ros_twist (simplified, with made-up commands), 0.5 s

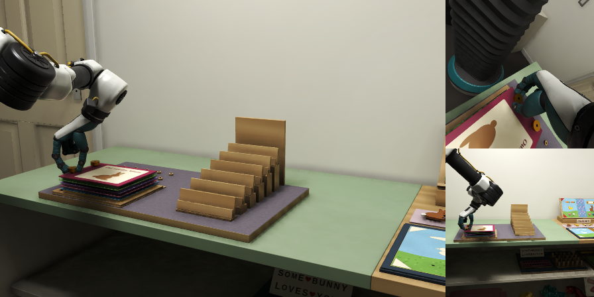R 293 -357 79, 0 1 -100, -15 99 1, 18, tips 15 30 124, 24 63 125, 6 63 126, -10 40 66, -21 39 59. Base. Camera -793 -989 400, 95 21 -23, 21 -98 -1

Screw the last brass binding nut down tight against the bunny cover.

twist: {linear: {x: -0.002, y: -0.004, z: 0.000}, angular: {x: -0.01, y: 0.01, z: -0.83}}
gripper: {position: 0.000}
thumb: {thumb_x: -0.002, thumb_y: 0.003, thumb_z: 0.000}
index: {index_x: 0.001, index_y: -0.003, index_z: 0.000}
middle: {middle_x: -0.001, middle_y: -0.006, middle_z: -0.001}
ring: {ring_x: 0.000, ring_y: 0.000, ring_z: -0.008}
little: {little_x: 0.001, little_y: 0.001, little_z: -0.009}
cmd_vel: {linear: {x: 0.000, y: 0.000}, angular: {z: 0.000}}
